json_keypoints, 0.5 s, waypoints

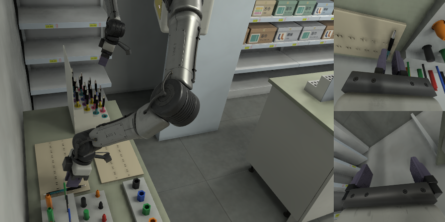R 303 -221 143, 31 -4 -95, 13 99 0, 94. L 381 494 52, 33 9 -94, -28 96 0, 17. Base. Camera 249 1186 871, -17 -79 -59, -98 12 12
{"right": {"points": [266.1, -215.4, 257.1, 295.1, -277.0, 143.1, 310.5, -164.0, 142.9]}, "left": {"points": [341.6, 483.3, 165.2, 376.1, 512.3, 52.4, 386.3, 476.6, 52.5]}, "base": [0.0, 0.0, 0.000]}

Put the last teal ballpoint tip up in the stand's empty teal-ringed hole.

{"right": {"points": [266.2, -215.3, 257.2, 295.3, -276.9, 143.2, 310.6, -164.0, 143.1]}, "left": {"points": [340.8, 482.9, 141.8, 375.4, 511.9, 29.1, 385.5, 476.3, 29.1]}}
